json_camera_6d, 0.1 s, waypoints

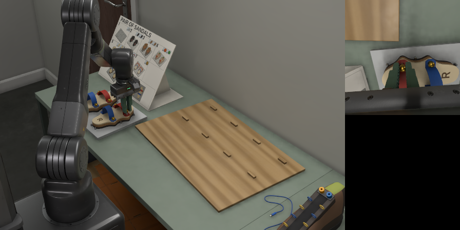R -182 -25 1846, 1 83 56, -78 35 -52, 12. Base. Camera 1071, -1 -83 -55
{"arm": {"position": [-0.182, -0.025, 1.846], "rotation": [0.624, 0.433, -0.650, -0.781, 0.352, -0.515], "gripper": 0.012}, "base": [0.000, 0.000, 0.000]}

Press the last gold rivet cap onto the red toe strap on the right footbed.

{"arm": {"position": [-0.181, -0.024, 1.845], "rotation": [0.625, 0.433, -0.650, -0.781, 0.355, -0.515], "gripper": 0.000}, "base": [0.000, 0.000, -0.001]}
